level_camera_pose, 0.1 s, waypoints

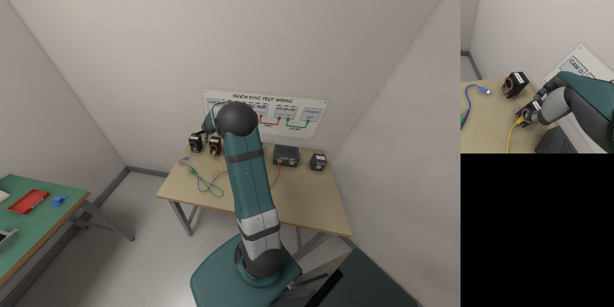R -147 582 721, -10 99 11, -25 -13 96, 16, tips 15 25 125, 16 68 125, 6 44 74. Base. Head -32 44. Camera 810, 0 70 71, 100 0 0
R463646430490599511475487596016t500500500i500500500m500500500 B500500500 E500500

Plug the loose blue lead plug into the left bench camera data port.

R437670439486598512465484592016i500501500 E498499
